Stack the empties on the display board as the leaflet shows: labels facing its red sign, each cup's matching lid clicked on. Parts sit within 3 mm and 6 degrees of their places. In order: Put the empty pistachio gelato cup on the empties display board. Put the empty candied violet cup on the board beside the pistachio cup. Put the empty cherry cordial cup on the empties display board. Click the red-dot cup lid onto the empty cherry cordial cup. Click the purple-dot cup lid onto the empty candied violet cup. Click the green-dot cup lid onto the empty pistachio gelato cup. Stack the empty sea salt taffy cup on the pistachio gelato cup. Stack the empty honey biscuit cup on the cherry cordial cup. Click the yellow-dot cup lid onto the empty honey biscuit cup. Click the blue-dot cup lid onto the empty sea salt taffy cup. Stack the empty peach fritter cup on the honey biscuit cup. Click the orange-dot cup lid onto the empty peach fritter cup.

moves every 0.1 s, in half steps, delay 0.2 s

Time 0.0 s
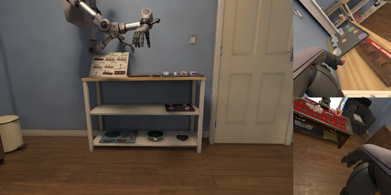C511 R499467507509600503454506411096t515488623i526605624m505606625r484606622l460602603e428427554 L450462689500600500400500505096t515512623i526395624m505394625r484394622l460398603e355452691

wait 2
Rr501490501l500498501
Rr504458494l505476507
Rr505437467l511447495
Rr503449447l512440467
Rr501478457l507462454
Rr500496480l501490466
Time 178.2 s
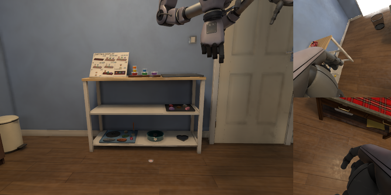C511 R573492407530581550471558424034t515513611i524580612m505544574r489540566l473537560e530434476 L687441475500600500442500581096t515512623i526395624m505394625r484394622l460398603e629432549

B503502520
B503501515
B502501510
B501501505
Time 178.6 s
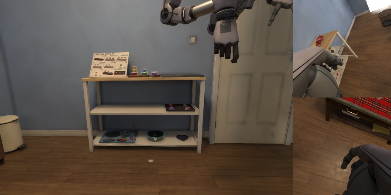C511 R581492406527581552477558422034t515513611i524580612m505544574r489540566l473537560e534434471 L690441482500600500436500577096t515512623i526395624m505394625r484394622l460398603e627432552

B500500503
B500500505
B500500509
B501501514
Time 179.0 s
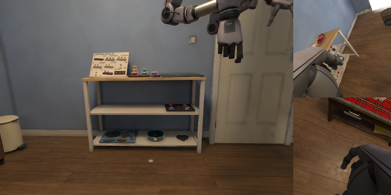C511 R585492406525581553479558421034t515513611i524580612m505544574r489540566l473537560e535434470 L691442485500600500434500575096t515512623i526395624m505394625r484394622l460398603e626432553

B501501519
B501501523
B501501528
B501501533
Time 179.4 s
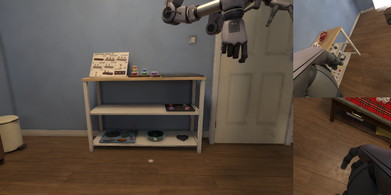C511 R589492406523581554482558421034t515513611i524580612m505544574r489540566l473537560e536434468 L692442489500600500431500572096t515512623i526395624m505394625r484394622l460398603e625433555

B501501538
B501501542
B502501545
B502501549
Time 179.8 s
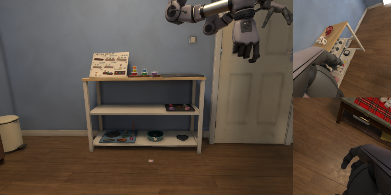C511 R599492407518581556489558419034t515513611i524580612m505544574r489540566l473537560e540434464 L694442500500600500424500565096t515512623i526395624m505394625r484394622l460398603e620432559

B502502552
B502502557
B502502562
B502502564
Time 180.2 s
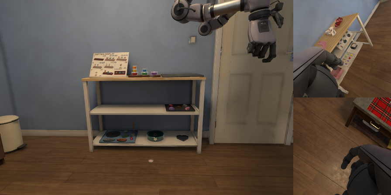C511 R613492410510581558501558419034t515513611i524580612m505544574r489540566l473537560e547434459 L694442516500600500416500554096t515512623i526395624m505394625r484394622l460398603e613432564

B502502567
B503502570
B503503574
B503503577
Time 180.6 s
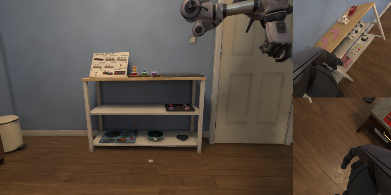C511 R631492418499581559517558420034t515513611i524580612m505544574r489540566l473537560e557434453 L690442537500600500407500537096t515512623i526395624m505394625r484394622l460398603e601432569

B502503577
B502502578
B503502580
B503503583
